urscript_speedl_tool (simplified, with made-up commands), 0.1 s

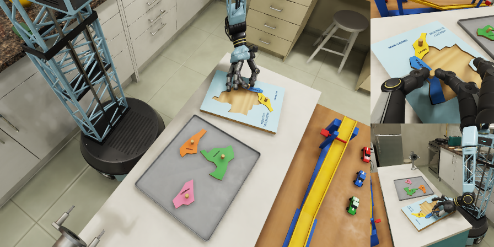R 306 844 763, 24 60 -76, -91 -14 -40, 8, tips 0 -17 175, 30 94 176, 0 14 177, -30 95 176. Camera 1698, 0 85 53, 100 0 0

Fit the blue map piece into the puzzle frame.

speedl(in_tool([-0.008, -0.001, 0.005, 0.00, 0.00, 0.00]), a=5)
rq_move(255)
set_thumb([0.000, 0.000, 0.000])
set_index([0.000, 0.000, 0.000])
set_middle([0.000, 0.000, 0.000])
set_ring([0.000, 0.000, 0.000])
